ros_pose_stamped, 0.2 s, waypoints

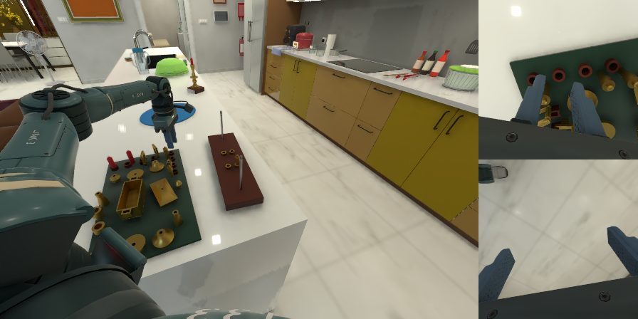R 541 -217 315, 0 -1 -100, 98 18 0, 110. L 484 590 90, 0 0 -100, -87 -50 0, 30. Base. Head 32 38. Camera 102 46 487, 67 42 -62, 53 -85 0
right_pose: {position: {x: 0.5411, y: -0.2167, z: 0.3149}, orientation: {x: 0.641, y: 0.768, z: -0.003, w: 0.005}}
right_gripper: {position: 0.1100}
left_pose: {position: {x: 0.4845, y: 0.5897, z: 0.0905}, orientation: {x: 0.866, y: -0.501, z: -0.001, w: 0.002}}
left_gripper: {position: 0.0305}
base: {forward: 0.0000, left: 0.0000, turn_left: 0.000}
head: {pan: 0.560, tilt: 0.664}

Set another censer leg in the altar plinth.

right_pose: {position: {x: 0.5410, y: -0.2170, z: 0.3147}, orientation: {x: 0.641, y: 0.768, z: -0.004, w: 0.004}}
left_pose: {position: {x: 0.4760, y: 0.6232, z: 0.0869}, orientation: {x: 0.890, y: -0.455, z: -0.001, w: 0.002}}
base: {forward: -0.0001, left: 0.0001, turn_left: 0.000}
